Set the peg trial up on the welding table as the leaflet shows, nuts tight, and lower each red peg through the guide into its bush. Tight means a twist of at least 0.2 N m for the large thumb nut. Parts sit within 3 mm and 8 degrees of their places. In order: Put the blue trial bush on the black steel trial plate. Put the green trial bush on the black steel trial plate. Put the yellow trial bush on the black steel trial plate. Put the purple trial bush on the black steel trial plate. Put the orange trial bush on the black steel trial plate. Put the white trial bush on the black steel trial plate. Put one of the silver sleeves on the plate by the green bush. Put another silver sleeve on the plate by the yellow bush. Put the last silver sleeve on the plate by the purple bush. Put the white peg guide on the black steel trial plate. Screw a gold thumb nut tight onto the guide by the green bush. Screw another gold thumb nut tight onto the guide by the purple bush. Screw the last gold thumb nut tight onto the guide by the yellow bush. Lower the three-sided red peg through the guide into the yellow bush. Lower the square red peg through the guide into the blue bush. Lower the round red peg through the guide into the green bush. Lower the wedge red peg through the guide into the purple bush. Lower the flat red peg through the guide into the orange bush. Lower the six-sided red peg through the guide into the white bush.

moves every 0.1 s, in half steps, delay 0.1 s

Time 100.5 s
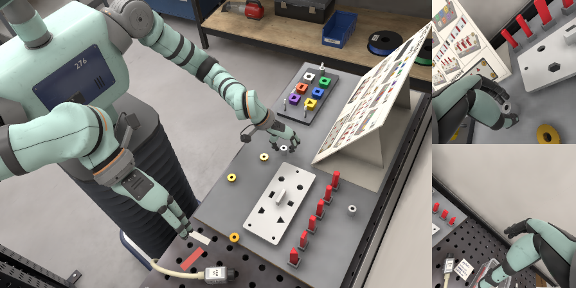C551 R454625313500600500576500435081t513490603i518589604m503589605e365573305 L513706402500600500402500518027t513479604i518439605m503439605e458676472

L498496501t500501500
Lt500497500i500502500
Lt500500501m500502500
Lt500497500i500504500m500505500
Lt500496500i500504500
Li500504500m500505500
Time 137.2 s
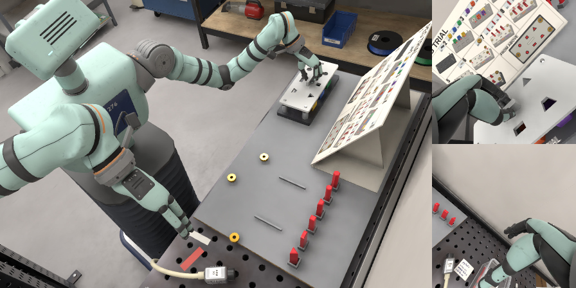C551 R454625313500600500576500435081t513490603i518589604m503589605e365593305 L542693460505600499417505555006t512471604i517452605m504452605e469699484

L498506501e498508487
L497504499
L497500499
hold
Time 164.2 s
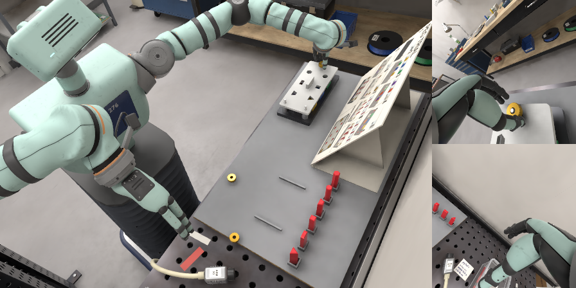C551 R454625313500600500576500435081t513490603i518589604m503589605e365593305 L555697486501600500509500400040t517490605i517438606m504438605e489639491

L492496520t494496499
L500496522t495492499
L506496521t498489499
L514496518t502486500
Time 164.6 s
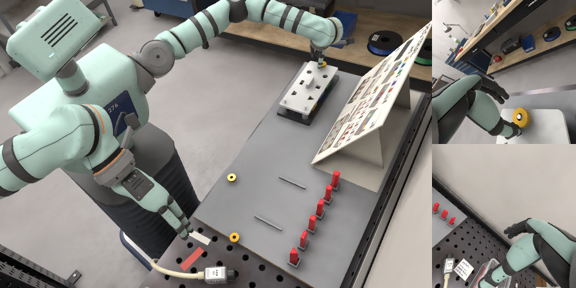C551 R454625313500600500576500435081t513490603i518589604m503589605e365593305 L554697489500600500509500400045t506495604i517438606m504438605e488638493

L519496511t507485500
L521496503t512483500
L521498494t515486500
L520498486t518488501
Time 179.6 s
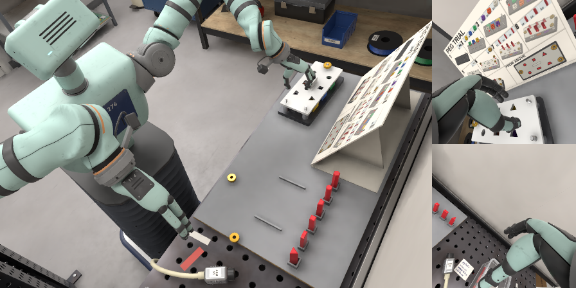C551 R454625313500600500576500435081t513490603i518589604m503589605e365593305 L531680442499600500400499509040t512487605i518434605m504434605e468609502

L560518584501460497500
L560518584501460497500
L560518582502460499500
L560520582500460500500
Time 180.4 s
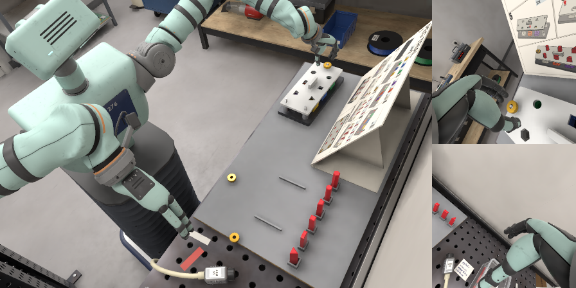C551 R454625313500600500576500435081t513490603i518589604m503589605e365593305 L558688478500600499412499453040t512487605i518434605m504434605e475620503

L507502514
L499498503
hold
hold
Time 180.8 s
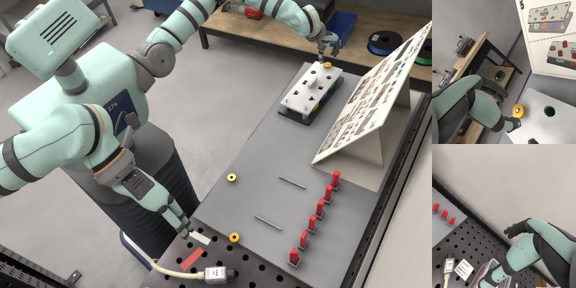C551 R454625313500600500576500435081t513490603i518589604m503589605e365593305 L561689481500600500415500448040t512487605i518434605m504434605e477623503

L498502496
L500506496
L499512498
L497516499
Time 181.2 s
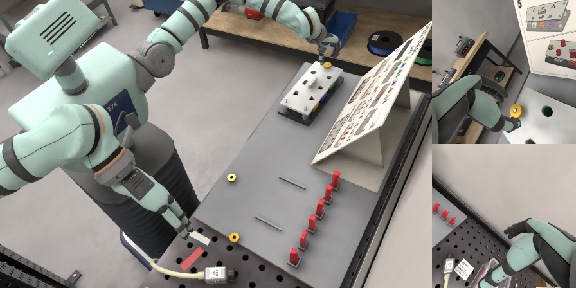C551 R454625313500600500576500435081t513490603i518589604m503589605e365593305 L561691480500600500415500448040t512487605i518434605m504434605e477625503

L497518499
L497516499
L496512500
L496508500
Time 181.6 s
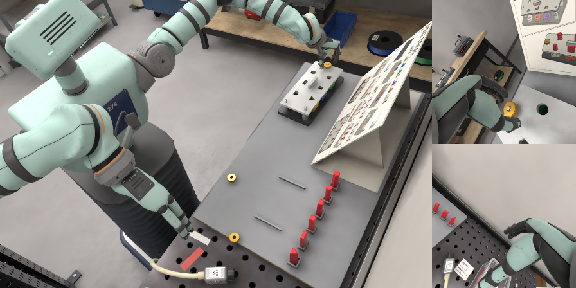C551 R454625313500600500576500435081t513490603i518589604m503589605e365593305 L561695480500600500415500448040t512487605i518434605m504434605e478627503

L497504499
hold
hold
hold
L505496509t500498500
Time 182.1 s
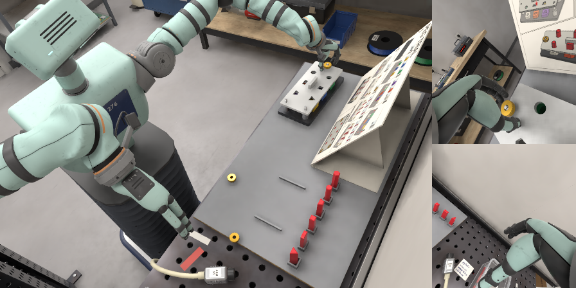C551 R454625313500600500576500435081t513490603i518589604m503589605e365593305 L561697480500600500415500448040t512487605i518434605m504434605e479628503

L511496517500498500500t501494499i500503500m500502500
L505496520500490500500t500497500i500502500
L497494521499482498500t500497500m500501500
L498494523501478497500t500490499i499504500m500502500
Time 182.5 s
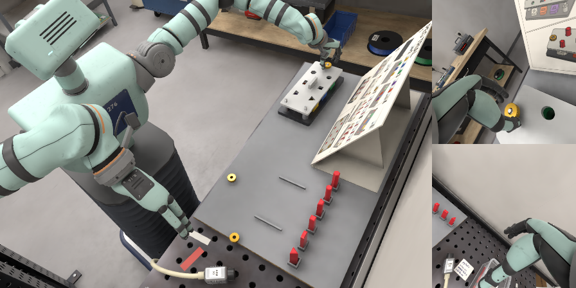C551 R454625313500600500576500435081t513490603i518589604m503589605e365593305 L563697482500600500416499445039t513488605i518436605m504435605e479629502

L503496523502478499500t500483497i499507499m500503499
L508498521500478500500t500480497m500503499
L515498517500476500500i500504499
L519498511502476499500
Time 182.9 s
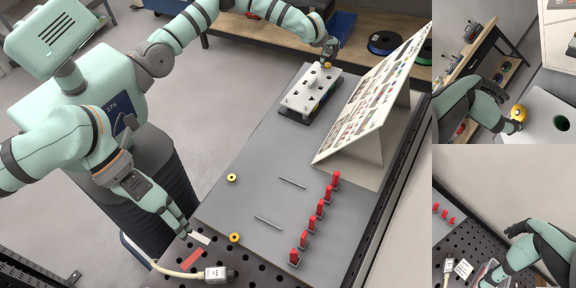C551 R454625312500600500576500435081t513490603i518589604m503589605e365593305 L563697486500600499426499432039t511492605i517442604m504438605e480632502

L519498502502476499500t506481497i500502500m500502500
L513498491500476500500t506505501i500495501m500499501
L506496486500478500500
L495492482501478497500t500510502
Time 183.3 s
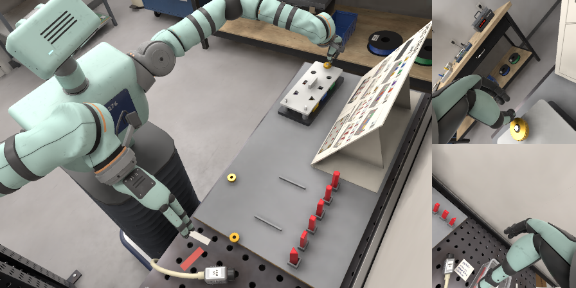C551 R455625313500600500576500435081t513490603i518589604m503589605e366593305 L567697487499600499440499420020t513473603i517443604m504439605e484639498

L486494482501476497500t499510501
L481498485500478500500t498511502
L478498487500478500500t496513502
L472498489500478500500t494516502
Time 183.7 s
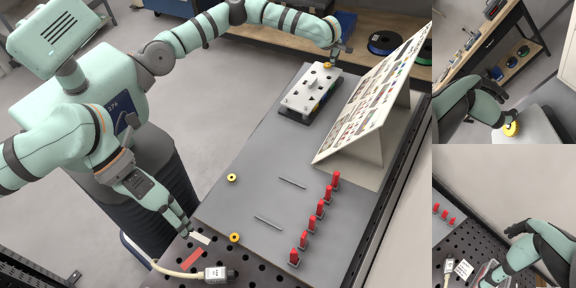C551 R454625313500600500576500435081t513490603i518589604m503589605e365593305 L566697484500600500455500411023t517474603i517438605m504438605e487642495

L470498490501480502500t491521502
L473498482501488502500t489525502
L477498473t484528502
Lt482529502
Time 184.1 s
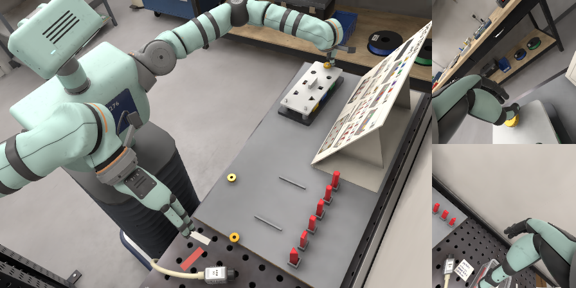C551 R455625313500600500576500435081t513490603i518589604m503589605e365593305 L563696483500600500469500405021t524472602i517438605m504438605e488642494

L493494495t494503500
Lt502491500
Lt504487500
Lt504491500
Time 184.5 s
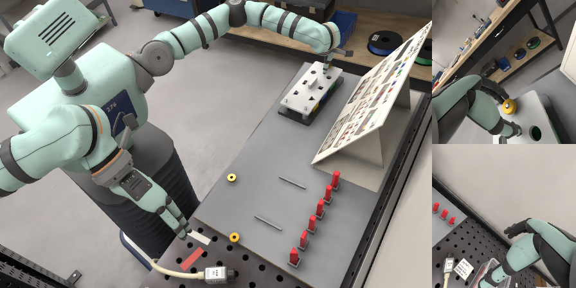C551 R454625313500600500576500435081t513490603i518589604m503589605e365593305 L561696480500600500468500405042t509493605i517438605m504438605e488642494

hold
L493494499t501496500i500502500m500502500
L492494502
L492496502t501490498i500507499m500504499
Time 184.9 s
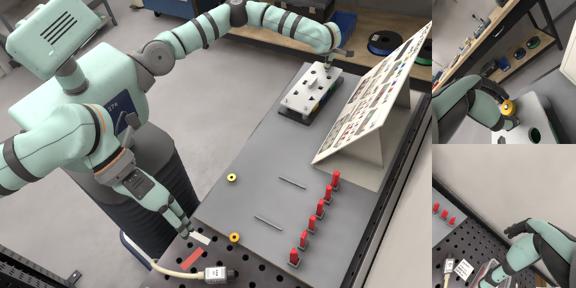C551 R454625313500600500576500435081t513490603i518589604m503589605e365593305 L561697480500600500468500405033t512484605i517439605m504438605e488642494

L494498501500502500500t500496500i500503500m500504500
Lt500496500i500499500m500505500
L497496499500502500500t500501501
L497496499499516498500i501500500
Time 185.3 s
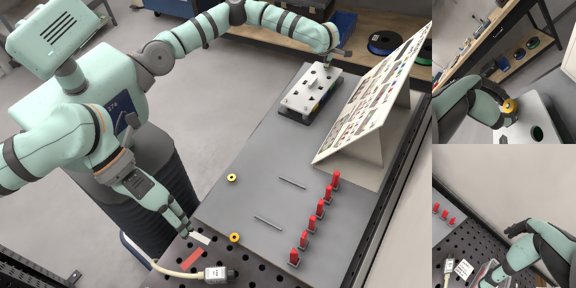C551 R454625313500600500576500435081t513490603i518589604m503589605e365593305 L561697480500600500467500406024t513478604i517441605m504443605e487641494

L496496502499540498500t501491498i500507499m500502499
L496494502500564500500t501485495i500511498m500504498
L498494501500586500500t501483494i499511497m500505498
L498496501500598500500t501482494i500512497m500505498
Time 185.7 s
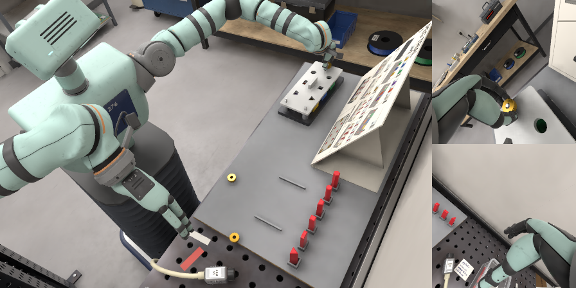C551 R454625313500600500576500435081t513490603i518589604m503589605e365593305 L561697481500600500442500419020t514476604i518443605m503445605e483636499

L498494501498602501500t499480493i500513496m500505498
L498494501498596501500t497478492i500515495m501506498
L498494501497584499500t495478491i499517494
L497494504497574499500t493480491m501508497
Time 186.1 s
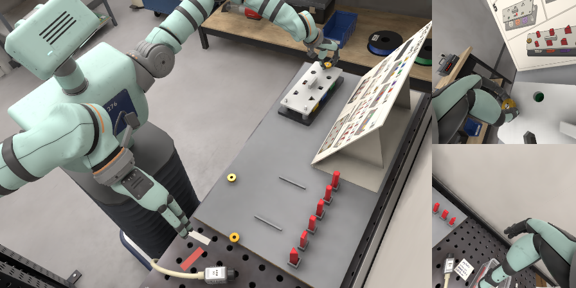C551 R454625313500600500576500435081t513490603i518589604m503589605e365593305 L560697480499600500402499480016t519473603i518444605m503445604e476622503

L497494504499570498500t491481492i499515495
L498494505499568498500t490483493
L499494507500566500500t495483493i500511496m501507497
L500494509500558500500t494482493i500513496m501509497
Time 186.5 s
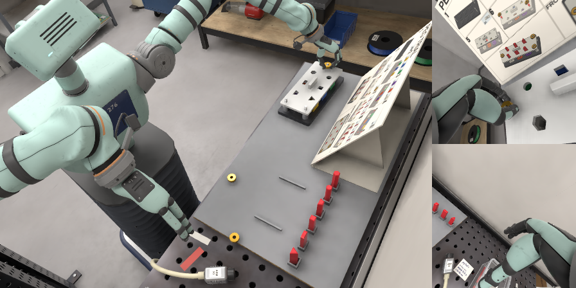C551 R454625312500600500576500435081t513490603i518589604m503589605e365593305 L561697480500600500406499534011t522469602i517447604m503445605e475621503

L502494508497546499500t494485494i500510497
L501494506497538499500t492490496m501508498
L499494507499536498500t491496499i499508498e510546506
L497494508500534500500t490501501i499505499m501504499
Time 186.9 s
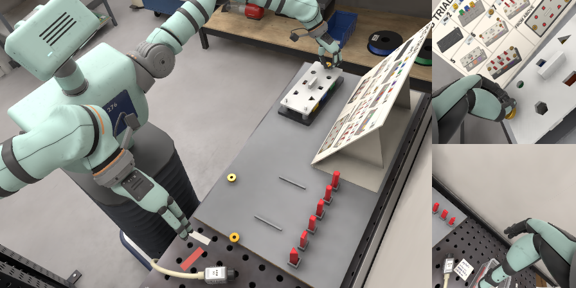C551 R454625313500600500576500435081t513490603i518589604m503589605e365593305 L561697479500600500425500566000t525460599i518450604m503448604e477627504

L497496513500532500500t489503502i499502500m500503500e511558504
L500494509500542500500t488507504i500501500m500502500e521574492
L499494512500552500500t488508504i500499500e531584473
L499496512500542500500i500501500m500502500e532564466
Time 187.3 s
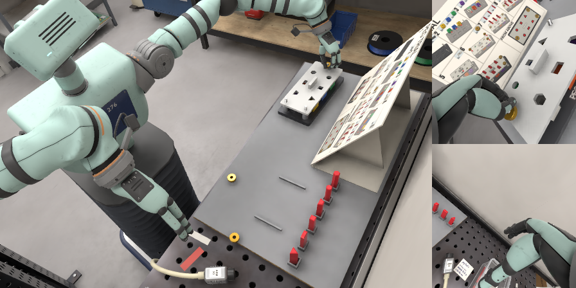C551 R454625312500600500576500435081t513490603i518589604m503589605e365592305 L561697479500600500447500585000t526459599i517450604m503450605e479639504

Lt487511504i500501500e516528478
L498496510501504502500t486513505i500501500m500501500
hold
Li500500501
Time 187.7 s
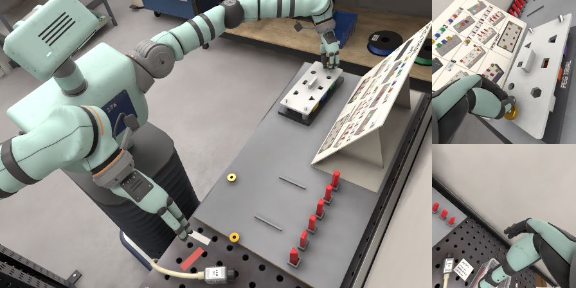C551 R454625312500600500576500435081t513490603i518589604m503589605e365592305 L561697479500600500464500593000t526457599i518449605m503450605e483647501

Lt490514506
Lt490516506i500499500m500499500
Lt490520506i500495500m500494500
Lt489525506i500490500m500491500
Lt489527506i500490500m500489500
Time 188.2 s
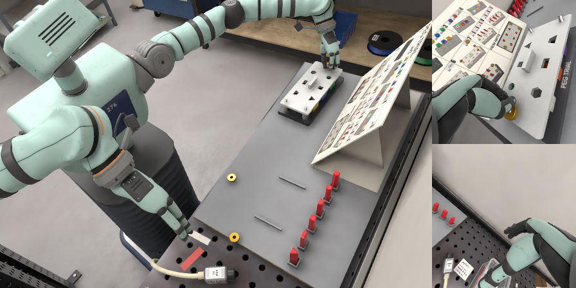C551 R454625312500600500576500435081t513490603i518589604m503589605e365592305 L561697479500600500464500593000t527458599i518447605m503447605e483647500

L497496513t487531506
Lt484535505
Lt482539505
Lt479542504
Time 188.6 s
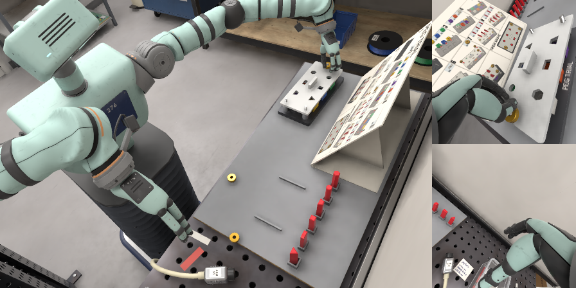C551 R454625312500600500576500435081t513490603i518589604m503589605e365592305 L561696478500600499463501593013t526464599i518438605m503438605e483647500

Lt478536500
Lt493503499
Lt503486501
Lt507482502
